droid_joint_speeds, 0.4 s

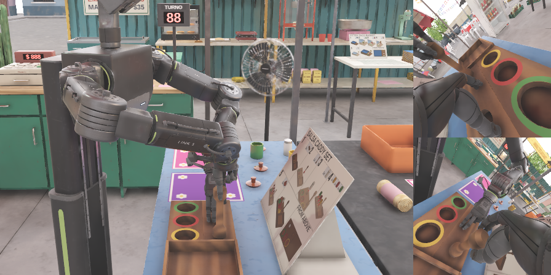R joints 90 54 -107 98 124 -58 -75, 456 -177 165, 1 -1 -100, -25 97 -1, 39, tips 12 13 104, 20 65 105, 6 65 105, -8 33 53, -18 33 47. L joints 65 24 -103 104 44 -38 27, 394 -65 42, 1 -2 -100, -34 94 -3, 81, tips 13 8 102, 20 -89 104, 5 -90 105, -9 -34 55, -18 -33 50. Torso joints 817. Base. Camera 768 -1231 670, -30 90 -31, 95 31 0

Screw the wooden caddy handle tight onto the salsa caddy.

[0.06, -0.10, -0.08, -0.11, 0.09, -0.17, -0.31, 0.51, 0.000, 0.000, 0.000, 0.000, 0.000, 0.000, 0.000, 0.000, 0.000, 0.000, 0.000, 0.002, -0.001, -0.003, 0.010, 0.00, 0.00, 0.00, 0.01, -0.01, -0.01, 0.01, 0.00, 0.000, 0.000, 0.000, 0.000, 0.000, 0.000, 0.000, 0.000, 0.000, 0.000, 0.000, 0.000, 0.000, 0.000, 0.000, 0.000, 0.000, 0.000, 0.000]
